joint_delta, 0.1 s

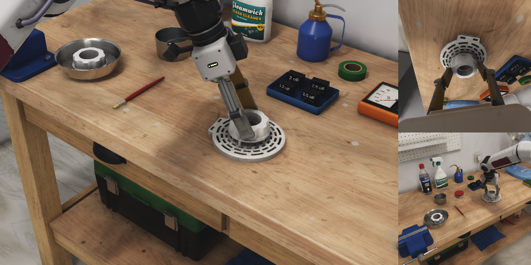R joints -6 57 62 -27 54 80, 736 -26 54, 21 -35 -91, 86 51 0, 73. Camera -15 -525 685, 62 51 -60, 63 -78 0

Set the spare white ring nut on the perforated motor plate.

R502501497506501494512
